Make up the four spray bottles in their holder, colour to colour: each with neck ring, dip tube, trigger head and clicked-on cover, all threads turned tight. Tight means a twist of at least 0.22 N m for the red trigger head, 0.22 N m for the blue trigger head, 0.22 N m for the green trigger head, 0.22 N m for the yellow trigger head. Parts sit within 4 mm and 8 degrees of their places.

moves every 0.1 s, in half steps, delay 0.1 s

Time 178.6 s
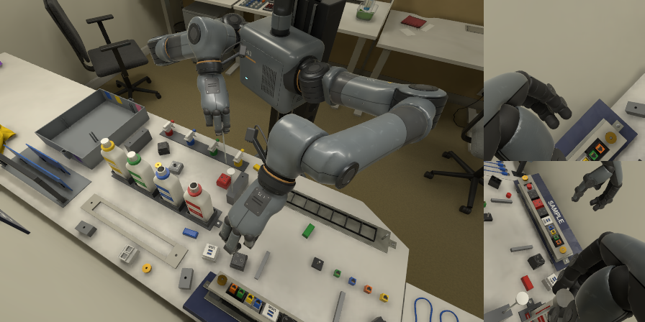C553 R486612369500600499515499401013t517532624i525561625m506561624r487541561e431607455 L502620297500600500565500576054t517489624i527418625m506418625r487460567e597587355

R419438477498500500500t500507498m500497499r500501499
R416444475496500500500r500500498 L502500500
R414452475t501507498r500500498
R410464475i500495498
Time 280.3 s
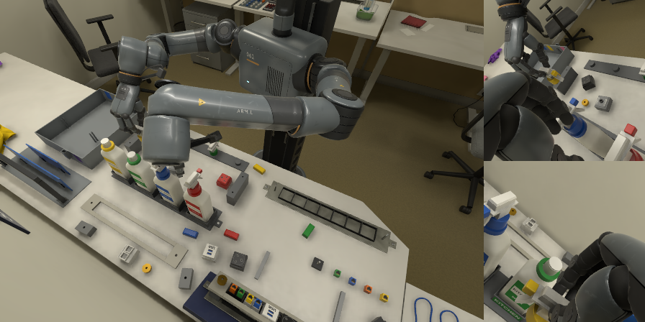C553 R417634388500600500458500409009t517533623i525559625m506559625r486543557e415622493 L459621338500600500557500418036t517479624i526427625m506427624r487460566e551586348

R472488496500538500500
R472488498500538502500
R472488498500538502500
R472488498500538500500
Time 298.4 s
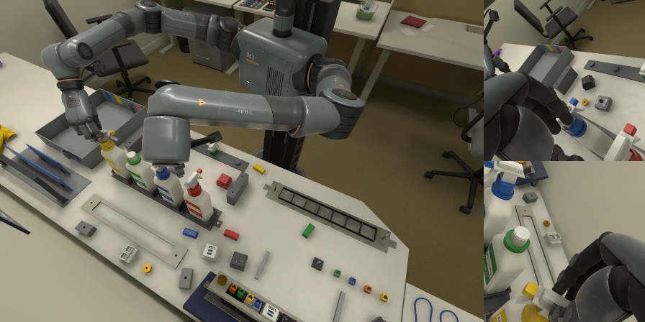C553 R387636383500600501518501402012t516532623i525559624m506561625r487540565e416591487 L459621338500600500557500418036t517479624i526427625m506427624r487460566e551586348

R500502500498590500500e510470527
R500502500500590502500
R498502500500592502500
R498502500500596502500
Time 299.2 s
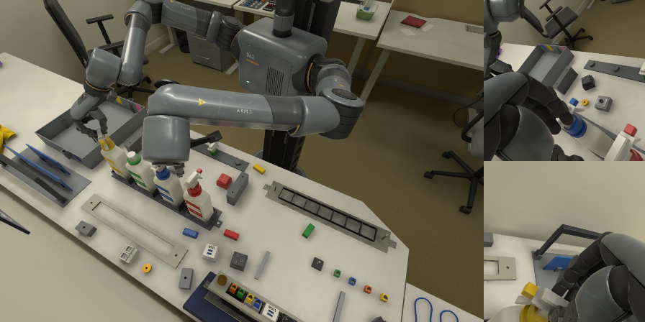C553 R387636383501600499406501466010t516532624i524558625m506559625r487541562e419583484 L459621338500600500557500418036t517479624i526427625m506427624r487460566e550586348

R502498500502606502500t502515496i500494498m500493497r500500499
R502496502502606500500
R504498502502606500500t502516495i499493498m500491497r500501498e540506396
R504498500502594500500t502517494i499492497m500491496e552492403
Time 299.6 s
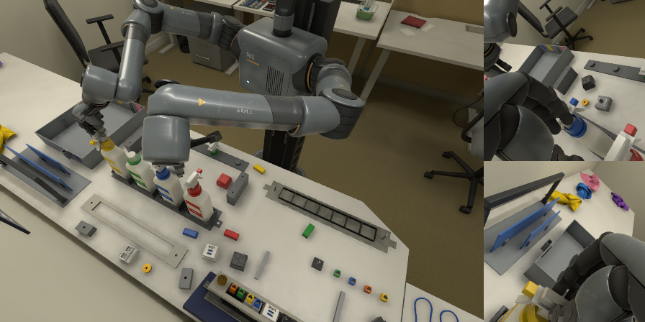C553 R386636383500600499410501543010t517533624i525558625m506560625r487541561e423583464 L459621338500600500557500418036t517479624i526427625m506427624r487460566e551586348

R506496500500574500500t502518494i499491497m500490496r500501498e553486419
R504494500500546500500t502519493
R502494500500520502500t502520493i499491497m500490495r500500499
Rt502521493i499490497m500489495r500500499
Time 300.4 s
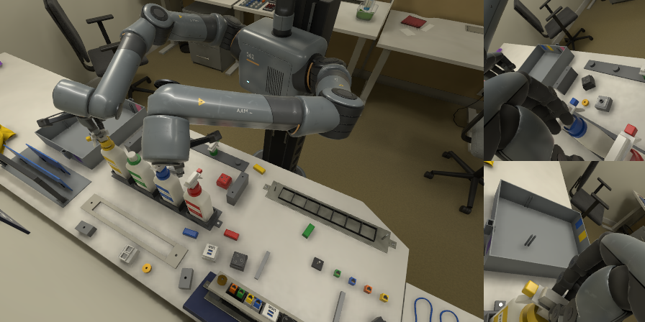C553 R387636383499600500448499586009t517533624i524558625m506559625r487542558e433582446 L459621338500600500557500418036t517479624i526427625m506427624r487460566e551586348

Rt500499500i500501500m500501500r500500501
Rr500500501
Rt500499500i500502500m500502500
Rt500498500i500502500m500502500
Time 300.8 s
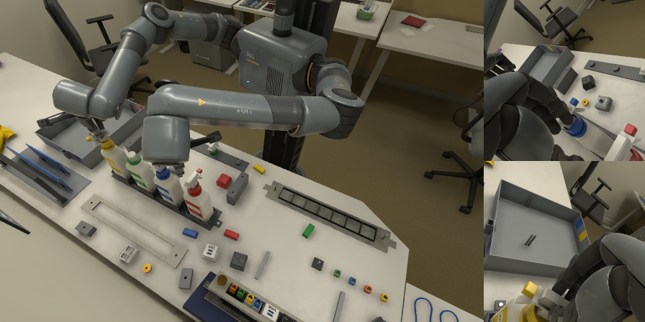C553 R387636383500600500448500586012t516531624i525560625m506561625r487542558e433581446 L459621338500600500557500418036t517479624i526427625m506427624r487460566e551586348

Rt500497500i500503500m500503500
Rt500492500i501509500m500508500r500499503
Rt500491500i501511500m500510500r500498506
Rr500498506
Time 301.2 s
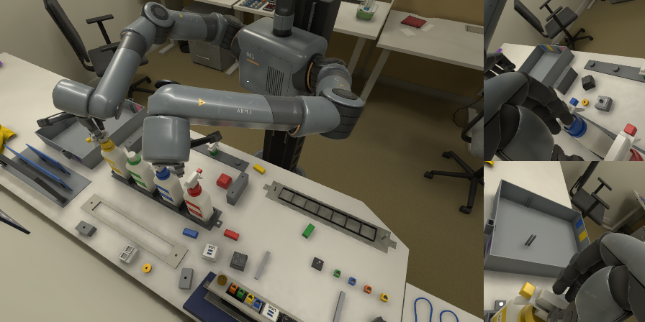C553 R387636383500600500448500585020t516528624i525564625m506565625r487542559e433581446 L459621338500600500557500418036t517479624i526427625m506427624r487460566e551586348

Rt500497499r500499505
Rr500500503
Rr500500502
hold
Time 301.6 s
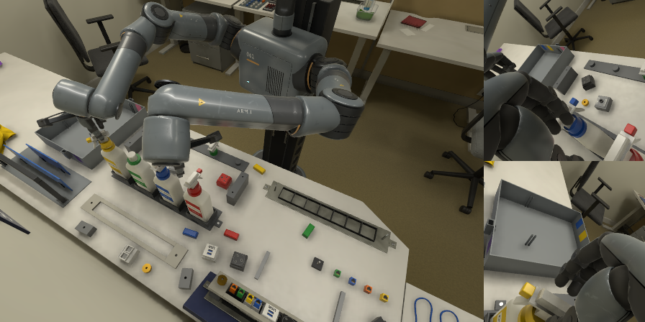C553 R387636383500600500448500585034t516521623i526572625m506572625r487540566e433581446 L459621338500600500557500418036t517479624i526427625m506427624r487460566e551586348

hold
Re506494498
hold
R500486500
R500468500e510486497
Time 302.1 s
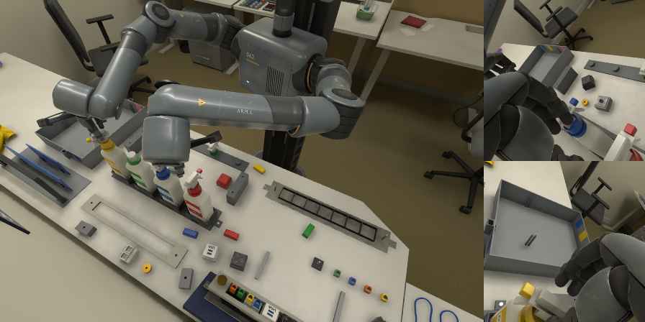C553 R387636383500600500448500585034t516522623i526572625m506572625r487540566e434581446 L459621338500600500557500418036t517479624i526427625m506427624r487460566e551586348

R500468500500484500500e505474512
R502484500500462500500
R500496502500436498500
R498500502500414498500
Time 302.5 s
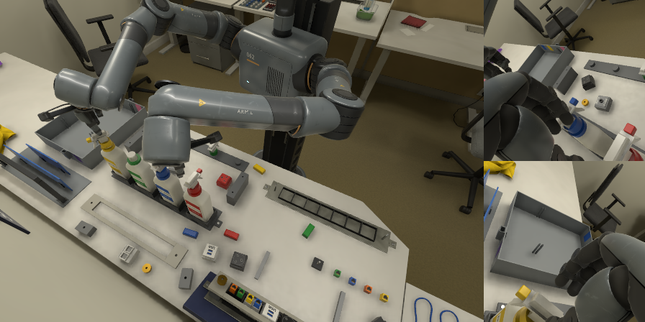C553 R387631383500600500432500574035t516522623i526572625m506572625r487540566e434576449 L459621338500600501557501418036t517479624i526427625m506427624r487460566e551586348

R498500502500400500500
R500502502500396500500
R500500500500396498500
R500500500500398498500
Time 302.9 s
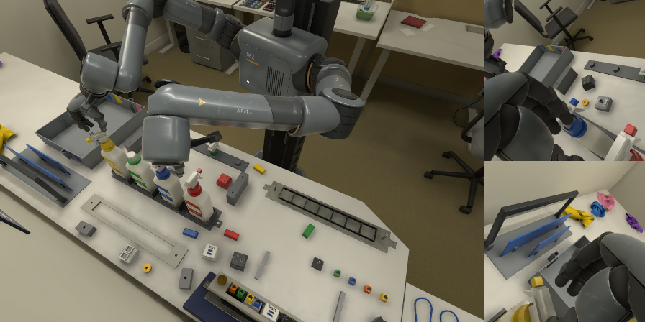C553 R387631383500600500400500508035t516522623i526572625m506572625r487540566e427571469 L459621338500600500557500418036t517479624i526427625m506427624r487460566e551586348

R500502500500398498500e481514587
R498502500500396498500
R498500500498400498500
R498500500498406498500e492518539
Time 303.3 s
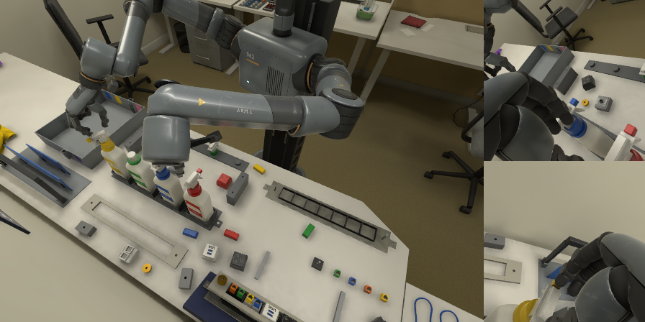C553 R387631383500600501423501436035t516522623i526572625m506572625r487540566e422574487 L459621338500600500557500418036t517479624i526427625m506427624r487460566e551586348

R498502500498410498500
R500500498500412498500
R500500498500412498500e477556485
R500500498500408498500
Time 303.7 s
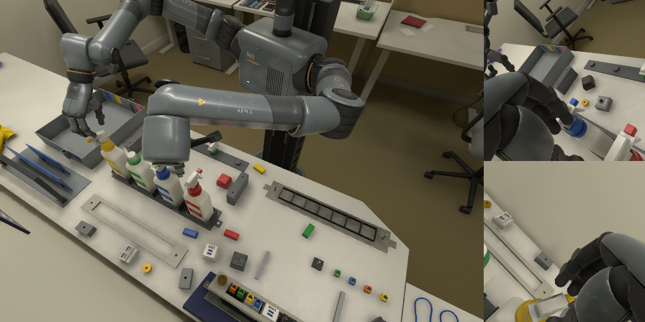C553 R387631383500600501480501402035t516522623i526572625m506572625r487540566e420579492 L459621338500600500557500418036t517479624i526427625m506427624r487460566e551586348

R498504502500406498500
R500500498500416498500
R502500498500432500500
R504500500500458500500
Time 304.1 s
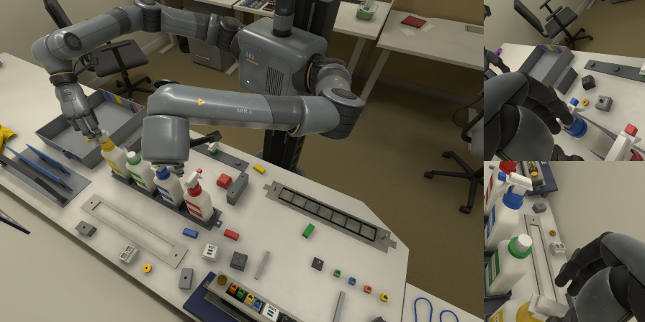C553 R387631383500600500543500410035t516522623i526572625m506572625r487540566e417589482 L459621338500600500557500418036t517479624i526427625m506427624r487460566e551586348

hold
hold
hold
hold
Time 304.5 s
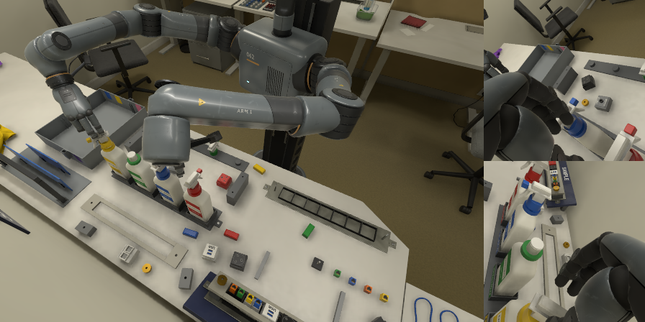C553 R387631383500600500554500416035t516522623i526572625m506572625r487540566e417591476 L459621338500600500557500418036t517479624i526427625m506427624r487460566e551586348

hold
R500518498500498500500t500503500i499493499m500494499
R500532498t500504500
R498528500i499494500m500494500
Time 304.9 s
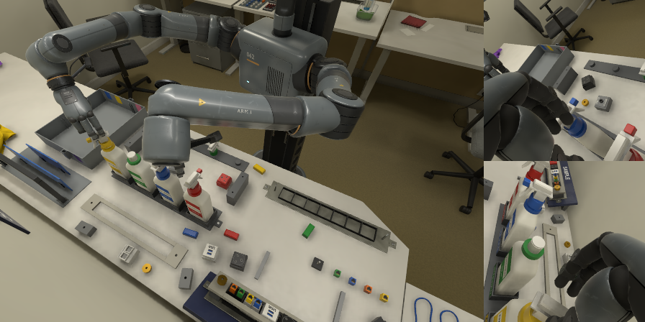C553 R387633383500600500554500416030t516523623i526569625m506569625r487540566e417592476 L459621338500600500557500418036t517479624i526427625m506427624r487460566e551586348

R500516500t500503500i500495500m500495500
Rt500503500i500495500m500495500
Ri499494500m500495500
Rt500503500i500495500m500495500
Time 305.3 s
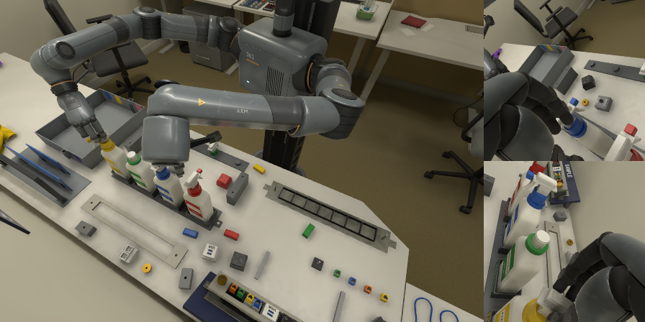C553 R387637383500600500555500416019t516527623i525562625m506563625r487540566e416594476 L459621338500600500557500418036t517479624i526427625m506427624r487460566e551586348

R498500500500504500500t500503501i499495500m500495500
R498500500500524500500t500504501i499494500m500495500
R500500502500548500500t501500500i500499500m500499500
R498500502500574502500t501507498i500497499m500497498r500500499e502470566
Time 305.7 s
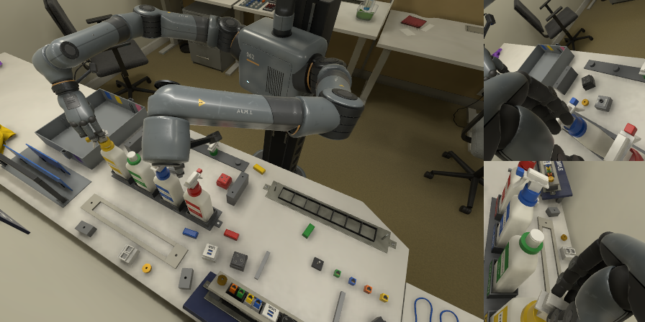C553 R387636382500600500544500410013t516528624i524557625m506559625r487540566e416593478 L459621338500600501557500418036t517479624i526427625m506427624r487460566e551586348

R498502502500592502500t502510498i500497499m500495498e510456564
R500502502498594500500t502511498i500495499m500494498r500500498
R500502500498590500500e514464531
R498502500500590500500t501509498m500494498
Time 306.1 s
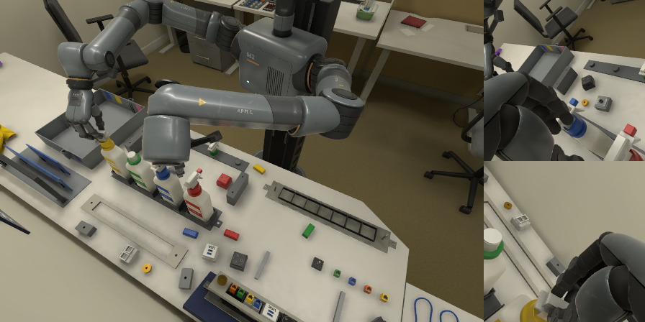C553 R387636383500600500481500402011t516530624i524556625m506558625r487540565e418586491 L459621338500600500557500418036t517479624i526427625m506427624r487460566e550586348

R498502500500590500500t501510497m500494498
R500502500500594502500
R500500500500600502500t501512497i500495498m500493498r500501499
R500500500500604502500t501513497i500494498r500501498e508482435
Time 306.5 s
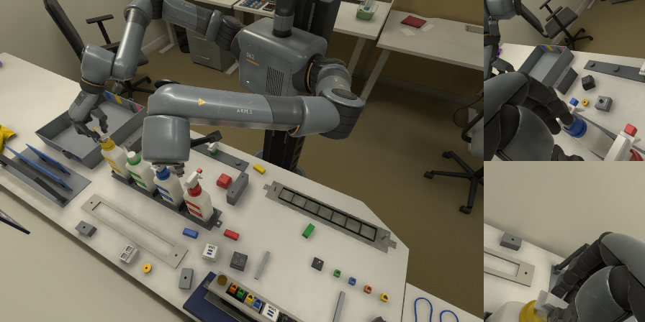C553 R387636383501600500423500437011t516529624i524556625m506558625r487540564e419581490 L459621338500600500557500418036t517479624i526427625m506427624r487460566e550586348

R500498500500604502500t502515496m500493497
R502498500500604502500e519488409
R502498500500606500500t502516495i499493497m500492496r500500499
R502496500502600500500t502517495m500491496e532496400
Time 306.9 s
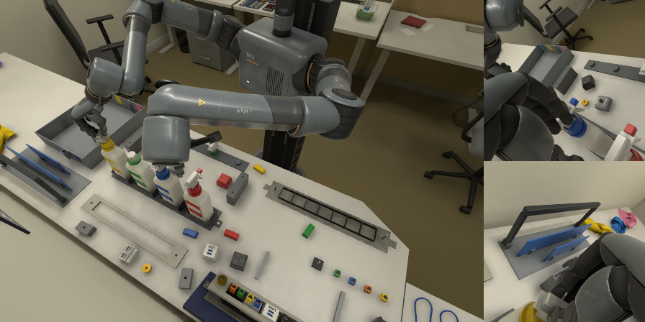C553 R386637383500600499400500509010t517530624i524555625m506557625r487541562e422578475 L459621338500600500557500418036t517479624i526427625m506427624r487460566e551586348

R504496500502582500500t502518494i499492497
R504496500500566500500t503519494m500490495r500500499
R504498502500558500500t504521493m500488494
R504498502500554500500
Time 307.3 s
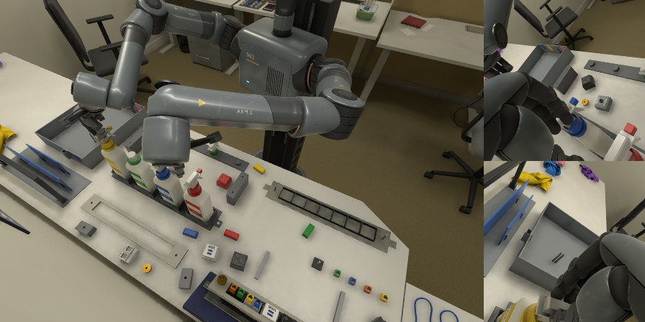C553 R386637383500600500422500563010t513529624i524553624m506560626r487541561e427579458 L459621338500600500557500418036t517479624i526427625m506427624r487460566e551586348

R504498500500554498500t508523493m500485493r500500499e531512446
R504498500500548498500t510525492m500483492e535506448
R504498500500528500500t512526491m500481491
Rt514527491
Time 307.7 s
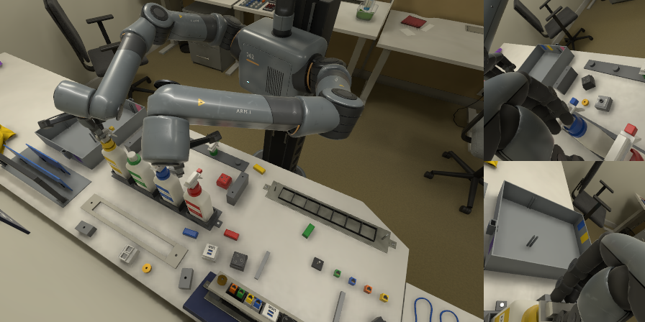C553 R386637383499600501448499586011t509529623i524550623m506562627r487541560e433582446 L459621338500600500557500418036t517479624i526427625m506427624r487460566e551586348

Rt515528490m500480490
Rt515529489i500496498m500479489r500501499
Rt511520495i500497499m500486494r500500499
R502498500t502505500i500499500m500497499r500499500
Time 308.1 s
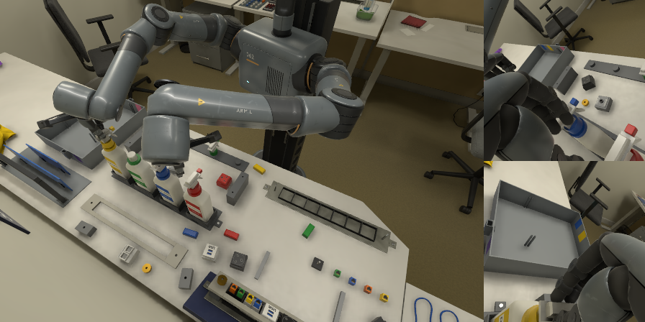C553 R387637383499600501449499586010t509529623i524550623m506562627r487542560e434582445 L459621338500600500557500418036t517479624i526427625m506427624r487460566e551586348

Rt500499500i500501500m500501500r500499501e506494496
Rt500499500i500502500m500502500
Rt501498500i500503500m500503500
Rt501498500i500503500m500503500
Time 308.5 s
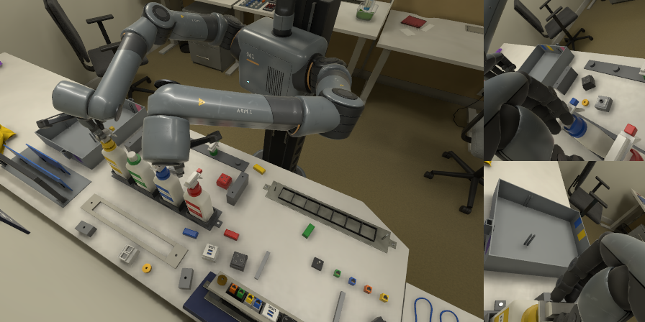C553 R387636383499600500450499586014t509527624i524552623m506563627r487541560e435581445 L459621338500600500557500418036t517479624i526427625m506427624r487460566e551586348

Rt502495499i501510500m500506499r500500501
Rt505492500i502517501m500509499r500500504
Rt505493500i502517501m500508498r500500505
Rt505497500m500504499
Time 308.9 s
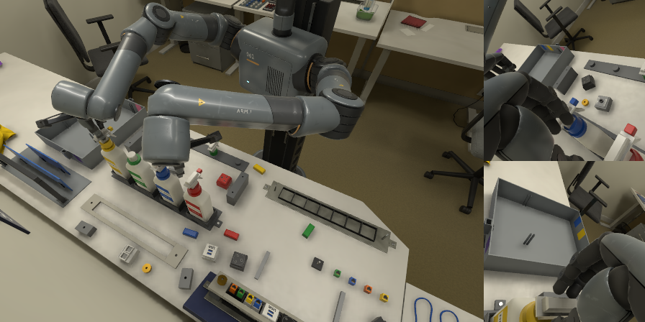C553 R387636383500600500450500587031t512521623i525565624m506571626r487541563e435581445 L459621338500600500557500418036t517479624i526427625m506427624r487460566e551586348

Rt503500500r500500502
Rt502501500r500500501
Rt501501500
R500498500r500500501
Re506494498
hold
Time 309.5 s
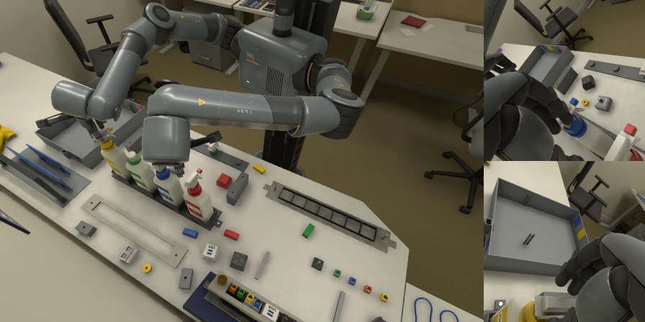C553 R387636383500600500450500587036t516520623i526573624m506573625r487541566e435581445 L459621338500600500557500418036t517479624i526427625m506427624r487460566e551586348

R500494500 L500494500
R500476500 L500482500
R500454500 L500476502
R502432502 L502484502
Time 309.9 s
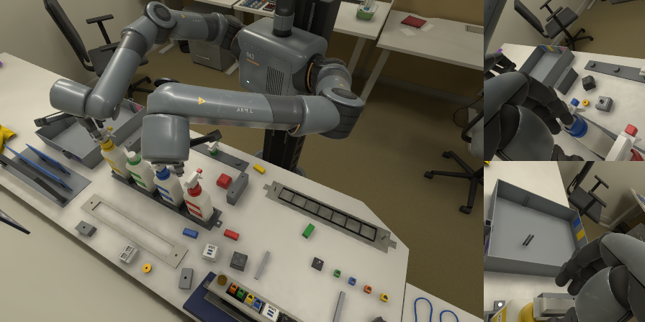C553 R387634383500600500450500587036t516520623i526573624m506573625r487541567e436580444 L459619338500600500557500418036t517479624i526427625m506427624r487460566e550585349

R502424502e524474491 L502494502
R502434500e527476486
R502454500e520486491
R500480500e508496496
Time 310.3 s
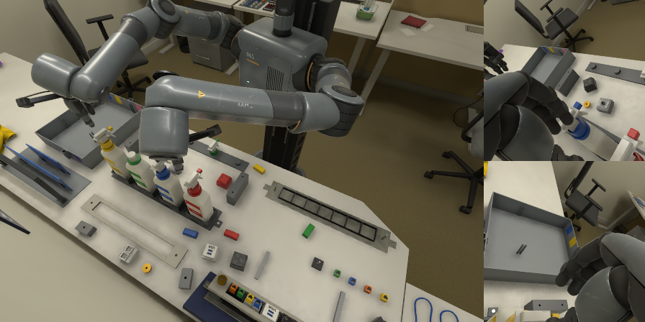C553 R387620383500600500450500587036t516520623i526573624m506573625r487541567e440575443 L459617338500600500557500418036t517479624i526427625m506427624r487460566e550585349

Re502500498
hold
hold
hold
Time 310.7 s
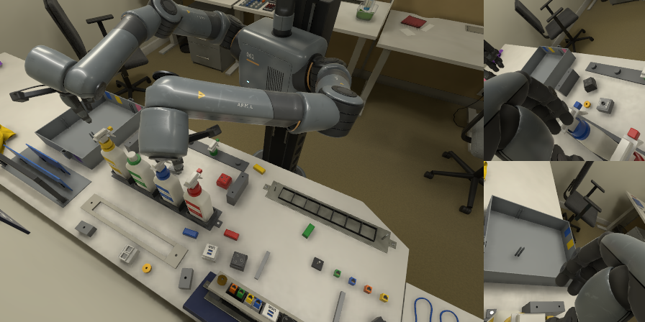C553 R387617383500600500450499587036t516520623i526573624m506573625r487541567e441575442 L459617338500600500557500418036t517479624i526427625m506427624r487460566e550585349

R502502500500498496500
R506508500500492492500
R510514497499484486500
R516518497499476478500
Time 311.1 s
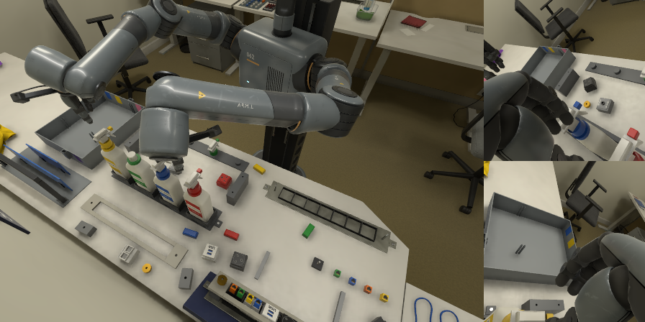C553 R387618383503600500448501585036t516520623i526573624m506573625r487541567e440575443 L459617338500600500557500418036t517479624i526427625m506427624r487460566e550585349

R524524497500468472500
R530528494498460466500e487494521
R538530494496452460500e485492525
R546528495493444456500e480492531
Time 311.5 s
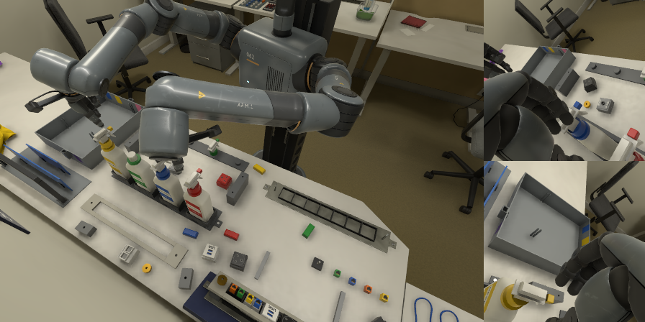C553 R393623382522597503431514571036t516520623i526573624m506573625r487541567e438574446 L459617338500600500557500418036t517479624i526427625m506427624r487460566e550585349

R556526499491436454500e476494537
R562520502489430455500e476496541 L500500500
R568512504485424455500e476496543
R577506508481420453500e477496547
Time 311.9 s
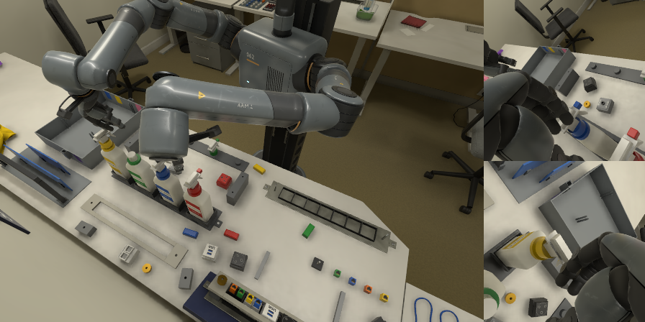C553 R406628382549586515415543532036t516520623i526573624m506573625r487541567e433573454 L459617338500600500557500418036t517479624i526427625m506427624r487460566e550585349

R581500513477416455500e477498549
R581492519472412460500e477498553
R581484523468410462500e479500555
R582478529464408466500e481500557
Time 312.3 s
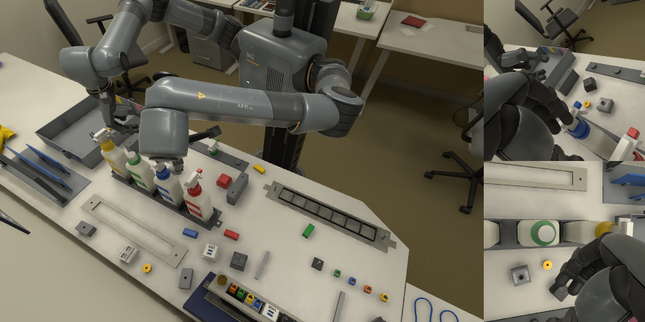C553 R423628386558572538433569471036t517520623i526573624m506573625r487541567e428572465 L459617338500600501557500418036t517479624i526427625m506427624r487460566e550585349

R580476533460408470500e483502559
R578476536459410476500e485502559
R574476540457414480500e489502559
R568476540455418485500e491504559
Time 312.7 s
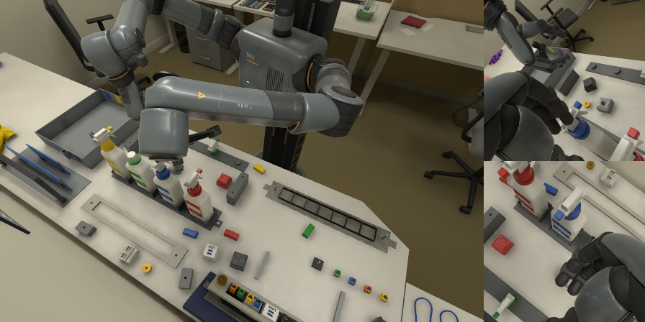C553 R440623393541575552487562422036t517520623i526573624m506573625r487541567e424572478 L459617338500600501557500418036t517479624i526427625m506427624r487460566e550585349

R564478540453422489500e493506556
R560482541455428493500e497506554
R556486539456434497500e499506550
R552488535458438498500e501506546
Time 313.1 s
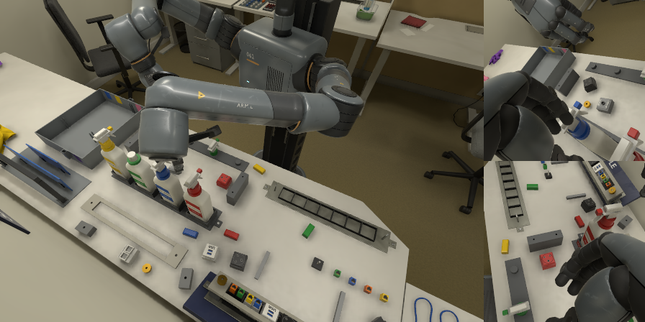C553 R454619402519589542541531414036t517520623i526573624m506573625r487541567e423573490 L459617338500600500557500418036t517479624i526427625m506427624r487460566e550585349

R548490533462444500500e502506542
R542494530466452502500e502506538
R536498526470460502500e502508532
R529500520474466501500e504504528
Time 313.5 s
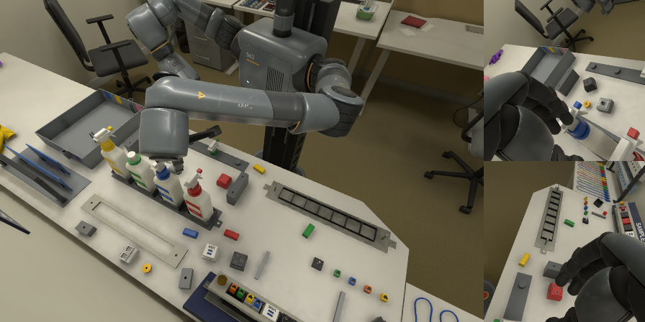C553 R464617408505598518574509433036t516520623i526573624m506573625r487541567e423574500 L459617338500600500557500418036t517479624i526427625m506427624r487460566e550585349

R523500517480472501500
R519498513484480503500
R513500509490488503500
R506500506496494500500
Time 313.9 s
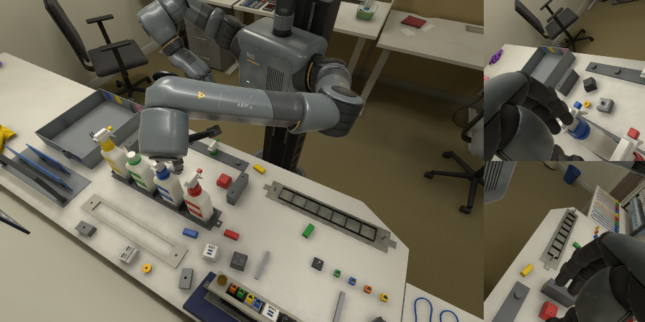C553 R469617412500600502587501450036t517520623i526573624m506573625r487541567e424575505 L459617338500600500557500418036t517479624i526427625m506427624r487460566e550585349

hold
hold
R500520498500500500500t500501500m500498500
R500544500t500503500i500499500m500498499
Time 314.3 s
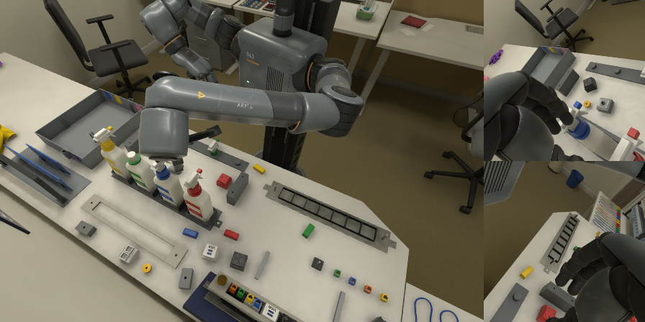C553 R470617412500600500588500452036t517520623i526573624m506573625r487541567e424575506 L459617338500600500557500418036t517479624i526427625m506427624r487460566e550585349

R500570500t501515497i499493499m500493498r500500498
R500588500t500501500i500499500m500499500r500499500
R500600500t501513497i500494499m500493498r500500499e492518494
R500602500t500495502i500501501m500501501r500500501e489520491
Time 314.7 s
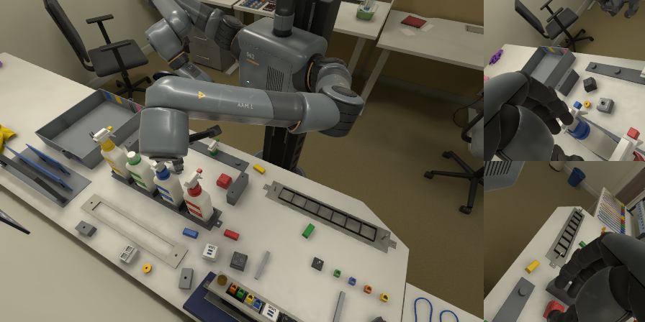C553 R470631412500600500588500453023t517529622i526569624m506569624r487540566e422579505 L459617338500600500557500418036t517479624i526427625m506427624r487460566e550585349

R500602500t501506499i500496499m500497499r500500499e487522487
R500602502t500493502i500502501m500503502r500500501
R500600502m500502501
R500592500
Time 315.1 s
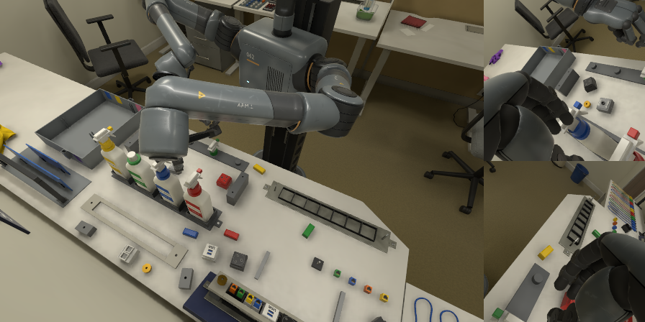C553 R470654412501600500588500453021t517530623i525567624m506567624r487540566e420584502 L459617338500600500557500418036t517479624i526427625m506427624r487460566e550585349

R500572502i500501500
R500550502e495510484
R500524500e498504492
R500506500e500500498
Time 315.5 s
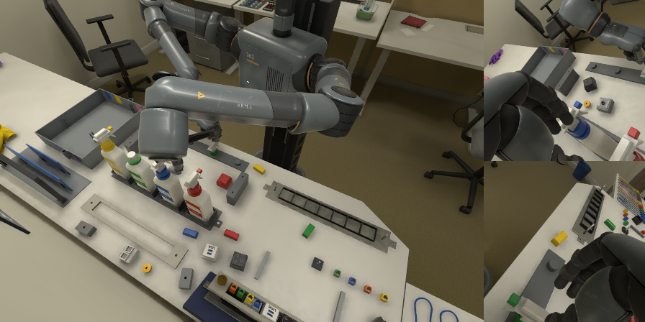C553 R470670412501600500588499453029t517524624i526569625m506569625r487540567e417589498 L459617338500600500557500418036t517479624i526427625m506427624r487460566e550585349

R500500500500500502500
hold
hold
R500512502
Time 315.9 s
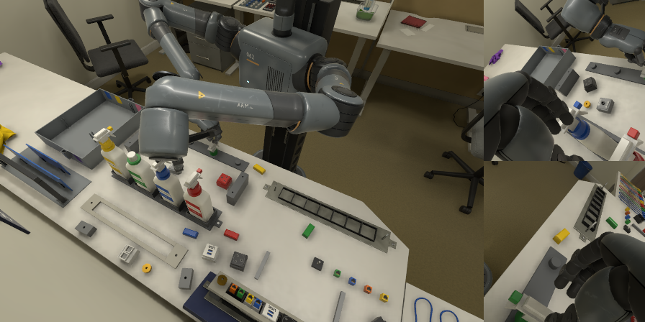C553 R470671412500600500588500453029t517524624i526570625m506569625r487540567e417589497 L459617338500600500557500418036t517479624i526427625m506427624r487460566e550585349

R502526502
R502534502
R502538502
R502536502
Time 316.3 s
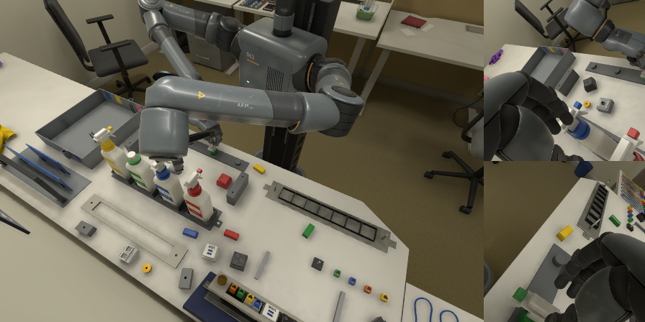C553 R470675412500600500588500453029t517524624i526570625m506569625r487540567e417591496 L459617338500600500557500418036t517479624i526427625m506427624r487460566e550585349

R500528502
R500514500
R500504500
hold
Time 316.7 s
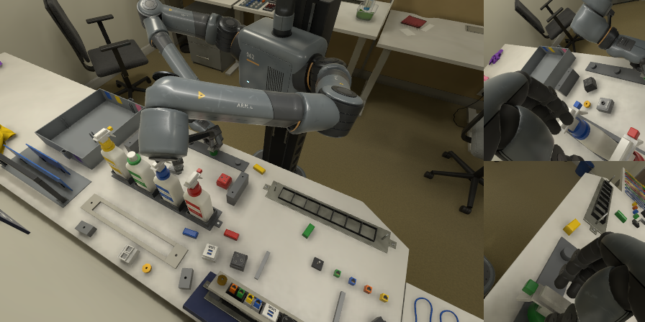C553 R470681412500600500588500453029t517524624i526570625m506569625r487540567e416594494 L459617338500600500557500418036t517479624i526427625m506427624r487460566e550585349

hold
R500502500t500504500i500497500m500497500 L518500491500494500500
R500504500t500507500i500495500m500495500 L539500478500488500500
R502504500i500495500m500495500 L564498464500482500500
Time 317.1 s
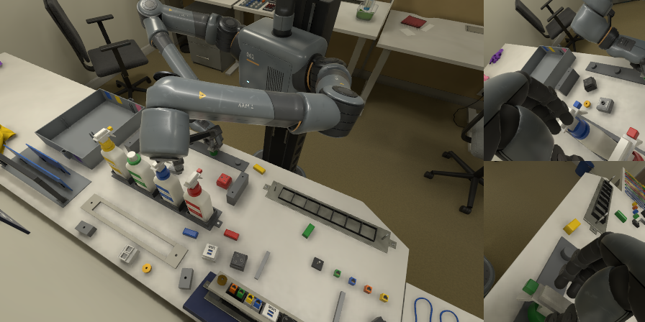C553 R470682413500600500588500453028t517525624i526569625m506569625r487540567e416594494 L460617338500600500558500419036t517479624i526427625m506427624r487460566e552585349

R502504500t500506500i499495500m500495500 L582498455500476500500
Rt500505500i499495500m500495500 L591500451500474500500e592498497
Rt500505500i499495500m500497500 L591500449500474500500e588494505
Rt500504498i500498499m500498499 L589498449500474500500e585496511
